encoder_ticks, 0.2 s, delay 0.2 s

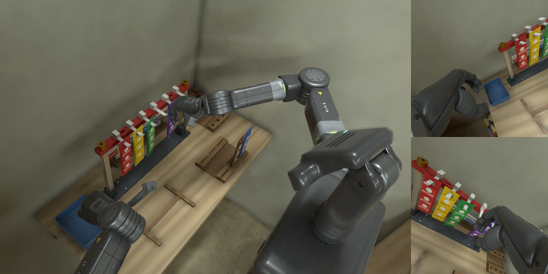R joints 91 58 -96 114 44 -64 70, 526 -250 315, 17 -2 -98, 98 -5 18, 13, tips 15 33 124, 24 61 126, 6 60 125, -10 40 66, -21 39 59. L joints 84 54 -86 127 44 -71 82, 459 147 323, 14 -17 -98, -99 -1 -14, 31, tips 15 -23 125, 24 -70 125, 6 -70 125, -10 -40 66, -22 -39 59. Torso joints 372. Base. Camera 70 386 1127, 32 -59 -74, -81 -58 11
3088,2712,955,3341,2552,1317,2849,13,15,33,124,24,61,126,6,60,125,-10,40,66,-21,39,59,3000,2665,1069,3491,2549,1240,2987,31,15,-23,125,24,-70,125,6,-70,125,-10,-40,66,-22,-39,59,372,0,0,2048

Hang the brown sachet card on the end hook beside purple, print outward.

3046,2916,945,3437,2552,1412,2769,13,15,33,124,24,61,126,6,61,125,-10,40,66,-21,39,59,3000,2664,1068,3490,2549,1240,2986,31,15,-24,125,24,-70,125,6,-70,125,-10,-40,66,-21,-39,59,372,0,0,2048
